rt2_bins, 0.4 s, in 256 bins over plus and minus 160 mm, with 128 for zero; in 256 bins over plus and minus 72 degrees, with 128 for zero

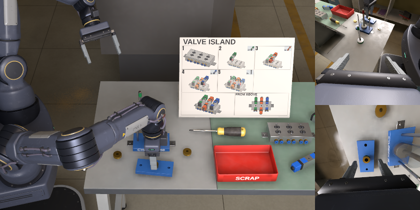R 493 -233 861, 5 1 -100, 32 95 2, 63. L 410 210 978, 16 -74 -65, -98 -16 -6, 110. Base. Camera 245 -1216 2037, 19 71 -68, 97 -26 0

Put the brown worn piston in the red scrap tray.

0 126 162 197 123 100 157 165 128 128 128 128 128 128 0 128 128 128
